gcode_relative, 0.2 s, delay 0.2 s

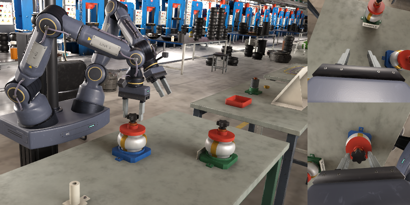R 486 -11 159, 0 0 -100, -97 -24 0, 55. L 458 242 200, 60 6 -80, 10 -99 0, 55. Base. Camera 1200 -877 554, -56 78 -29, 80 60 6

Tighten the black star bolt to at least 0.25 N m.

T1 G91 G1 X-0.6 Y-0.5 Z-0.1 A-0.1 B0.2 C25.7 S54.6
